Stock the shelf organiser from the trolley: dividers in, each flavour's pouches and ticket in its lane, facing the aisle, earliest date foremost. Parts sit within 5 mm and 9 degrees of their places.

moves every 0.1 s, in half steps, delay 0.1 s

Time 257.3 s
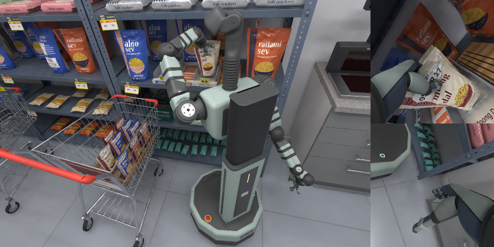C542 R648795418520597488488515598081t513490603i518589604m503590605r489590602e611706450 L523634569509597524467526409005t513470604i518451605m504453605r490457603e471592479

L495512504500508500500
L494514502500506500500
L496514501
L497514497
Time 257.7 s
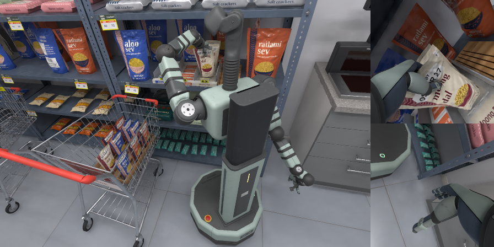C542 R648795418520597487488515598081t513490603i518589604m503590605r489590602e611706450 L522637571510597523462525411005t513470604i518451605m504453605r490457603e469594480

L500512497
L504510499
L507508499
L510506500
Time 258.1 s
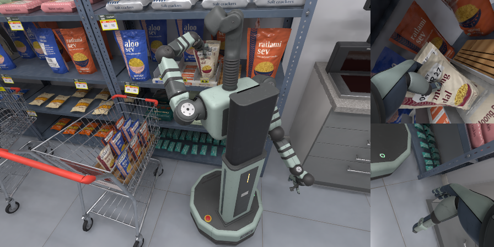C542 R648795418520597487488515598081t513490603i518589604m503590605r489590602e611706450 L522640571510597523462526411005t513470604i518451605m504453605r490457603e469595481

L511504501
L511502501
L511502501
L508502501
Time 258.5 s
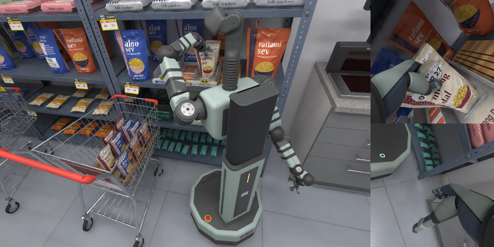C542 R648795418520597488488515598081t513490603i518589604m503590605r489590602e611706450 L525641572510597523462526411005t513469604i518451605m504453605r490457602e471596482

L506502501
L502500499
hold
hold
